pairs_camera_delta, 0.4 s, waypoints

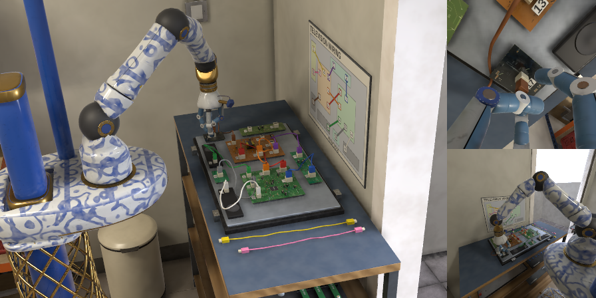R -37 -67 2165, 9 90 43, -93 23 -30, 32, tips 0 19 122, 23 13 146, -23 13 147. Base. Camera 1053, -6 -87 -49

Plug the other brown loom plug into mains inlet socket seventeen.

position x=+0 y=+0 z=+0 grip=-5 thumb thumb_x=+0 thumb_y=-7 thumb_z=+10 index index_x=+0 index_y=+0 index_z=+0 middle middle_x=+0 middle_y=+0 middle_z=+0 | base forward=+0 left=+0 turn_left=+0.0
